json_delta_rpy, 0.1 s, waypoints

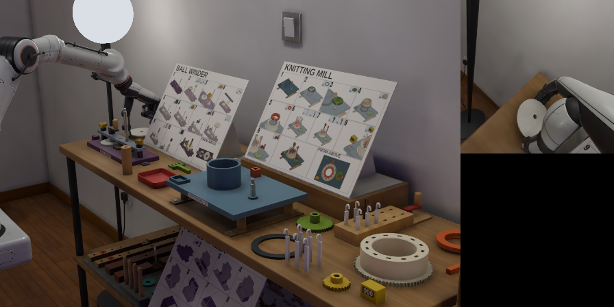R 751 325 22, -1 -1 -100, 98 18 -1, 97, tips 21 7 177, 33 126 178, 9 126 178, -14 61 79, -31 60 72. Base. Camera -294 -1748 638, 54 79 -30, 82 -57 -2

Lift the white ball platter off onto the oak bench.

{"arm": {"position": {"x": -0.4, "y": 0.1, "z": -0.2}, "rotation": {"roll": 0.0, "pitch": 0.0, "yaw": -0.3}, "grip": 0.61, "thumb": {"thumb_x": 0.0, "thumb_y": 5.0, "thumb_z": 0.0}, "index": {"index_x": 0.0, "index_y": -2.0, "index_z": 0.0}, "middle": {"middle_x": 0.0, "middle_y": -3.0, "middle_z": 0.0}, "ring": {"ring_x": 0.2, "ring_y": -0.8, "ring_z": 0.2}, "little": {"little_x": 0.8, "little_y": -0.4, "little_z": 0.2}}, "base": {"forward": -0.1, "left": 0.4, "turn_left": 0.0}}
